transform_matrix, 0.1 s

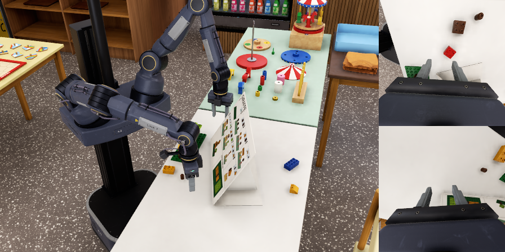R 636 -35 135, 0 0 -100, -88 47 0, 52. L 324 383 90, 0 0 -100, 87 50 0, 52. Base. Camera 1469 -619 1118, -66 47 -58, 61 79 -5
right matrix: -0.466 -0.885 -0.001 0.636 -0.885 0.466 -0.003 -0.035 0.003 0.000 -1.000 0.135; gripper: 0.052
left matrix: -0.497 0.868 -0.003 0.324 0.868 0.497 -0.002 0.383 -0.001 -0.004 -1.000 0.090; gripper: 0.052
base: 0.000 0.000 0.000

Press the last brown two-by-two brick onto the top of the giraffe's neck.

right matrix: -0.466 -0.885 -0.002 0.636 -0.885 0.466 -0.002 -0.035 0.003 0.000 -1.000 0.135
left matrix: -0.494 0.869 -0.002 0.321 0.869 0.494 0.001 0.433 0.002 -0.001 -1.000 0.071
